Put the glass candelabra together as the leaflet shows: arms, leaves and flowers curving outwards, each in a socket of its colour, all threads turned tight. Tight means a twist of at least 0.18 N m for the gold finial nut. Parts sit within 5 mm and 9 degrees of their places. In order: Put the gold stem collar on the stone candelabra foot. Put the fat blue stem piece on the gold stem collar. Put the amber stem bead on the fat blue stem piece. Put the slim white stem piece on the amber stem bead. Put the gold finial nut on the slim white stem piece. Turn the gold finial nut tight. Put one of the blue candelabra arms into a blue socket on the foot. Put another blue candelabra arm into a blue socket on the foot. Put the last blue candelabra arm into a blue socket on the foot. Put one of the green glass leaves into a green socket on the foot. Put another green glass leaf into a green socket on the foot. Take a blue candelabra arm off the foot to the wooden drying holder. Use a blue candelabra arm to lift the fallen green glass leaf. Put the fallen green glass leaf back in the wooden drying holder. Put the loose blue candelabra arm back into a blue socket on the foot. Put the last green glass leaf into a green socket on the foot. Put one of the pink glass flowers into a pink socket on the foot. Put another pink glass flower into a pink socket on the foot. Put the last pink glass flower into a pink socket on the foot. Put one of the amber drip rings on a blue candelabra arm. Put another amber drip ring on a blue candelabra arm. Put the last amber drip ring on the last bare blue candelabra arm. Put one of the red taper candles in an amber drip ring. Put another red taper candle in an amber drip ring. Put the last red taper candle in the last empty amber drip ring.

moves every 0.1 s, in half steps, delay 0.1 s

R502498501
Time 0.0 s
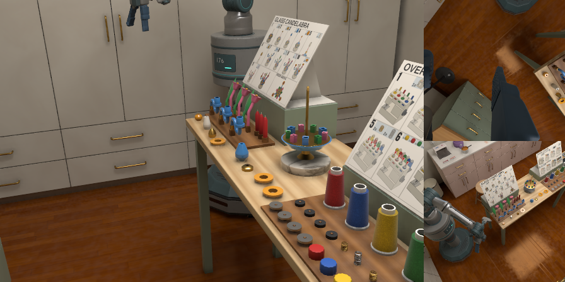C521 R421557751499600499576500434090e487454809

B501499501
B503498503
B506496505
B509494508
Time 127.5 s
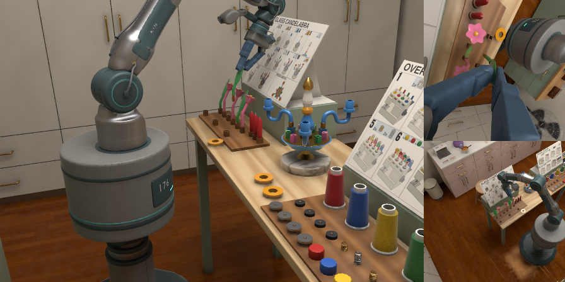C521 R524583636454586478424449459005e477498601

R565478386500476494500
R570478388500476494500
R575480391500478494500
R577484392502478493500
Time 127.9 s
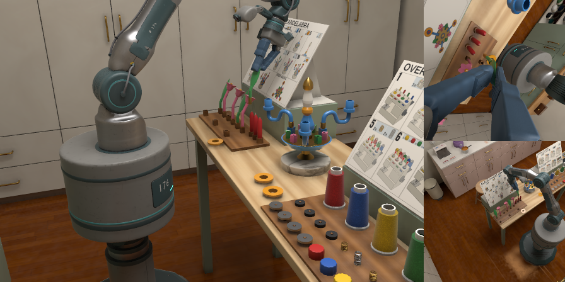C521 R536580616460588473430452448005e479496595

R580490394502478491500
R581494398502478491500
R586500400502478493500
R591506403501478496500
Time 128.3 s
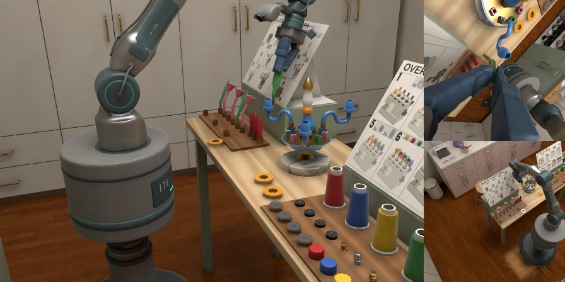C521 R554577592469590469437456436005e486499586

R589512412499480496500
R581518427498482499500
R565518444496484499500
R545514462496488499500
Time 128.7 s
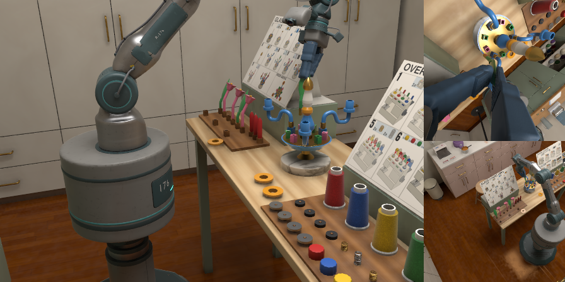C521 R569579577473590466445457429005e494505582

R527508478496492499500
hold
hold
R498498499
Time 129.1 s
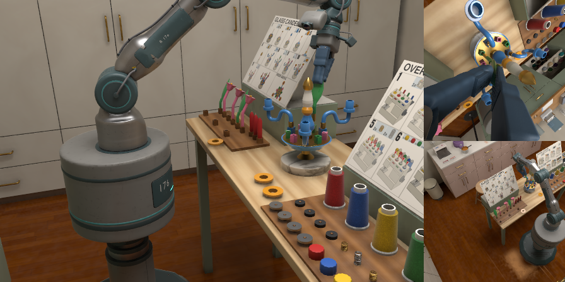C521 R576582572475589463449455427005e499510581

hold
hold
hold
R496506501501498502500
R497514503
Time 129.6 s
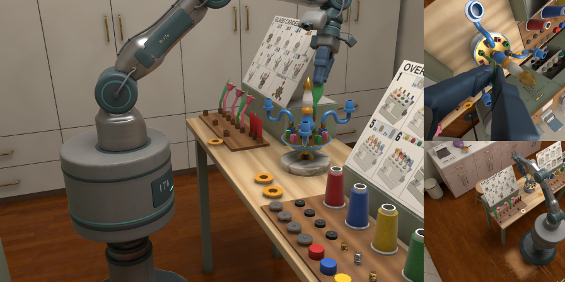C521 R576582572475589462449455426005e499511581

R497518503
R498514501
R498516499
R498520499
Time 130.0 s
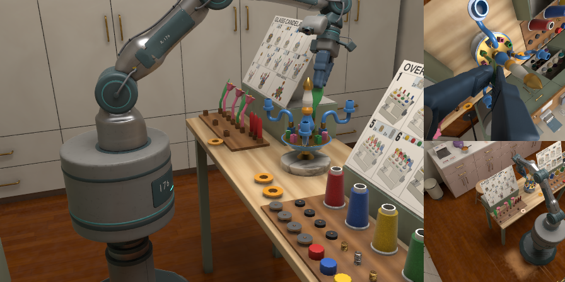C521 R576586572475589462450455426005e500512582

R498522499
R498518499
R496510499
hold
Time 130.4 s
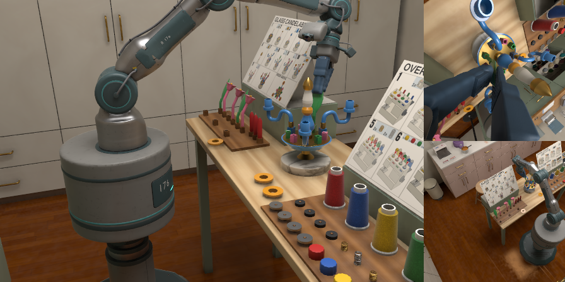C521 R576590572475589462450455426005e501512582

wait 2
R498498499
hold
R497498497
hold
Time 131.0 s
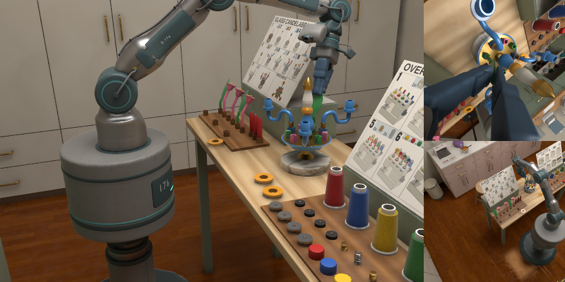C521 R576591572475589462450455426005e501512582

hold
hold
R498498499500500500512
hold
hold
